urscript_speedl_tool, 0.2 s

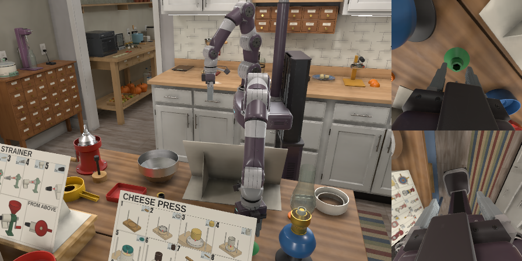R 72 483 1564, 0 100 0, 8 0 100, 94. L 172 742 808, 0 100 1, -98 0 -21, 47. Base. Camera 1588, -1 40 91, 100 1 0

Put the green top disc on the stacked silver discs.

speedl(in_tool([0.000, 0.000, 0.000, 0.00, 0.00, 0.00]), a=5) # right
rq_move(0) # right
speedl(in_tool([0.001, -0.001, 0.074, -0.01, -0.01, -0.02]), a=5) # left
rq_move(128) # left
set_base([0.000, 0.000, 0.00])
